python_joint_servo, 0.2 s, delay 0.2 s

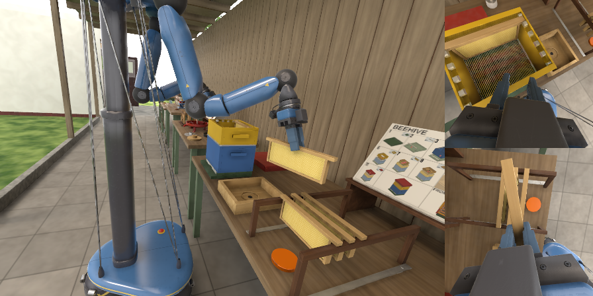R joints 32 13 105 -16 -99 37, 459 -521 1057, 12 -39 -91, -96 -28 0, 19. L joints 0 -21 137 24 -83 -33, 399 128 1077, 51 -40 -76, -61 -79 1, 36. Torso joints 828. Base. Camera -13 -1039 1227, 36 89 -29, 93 -35 9
right.servo_j([0.553, 0.222, 1.832, -0.281, -1.725, 0.646])
right.gripper.move(0.019)
left.servo_j([0.002, -0.368, 2.399, 0.412, -1.455, -0.581])
left.gripper.move(0.036)
torso.move(0.828)
base.move(0.000, 0.000, 0.000)

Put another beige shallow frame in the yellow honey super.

right.servo_j([0.319, 0.174, 1.990, -0.230, -1.802, 0.474])
right.gripper.move(0.000)
left.servo_j([0.004, -0.368, 2.399, 0.414, -1.456, -0.582])
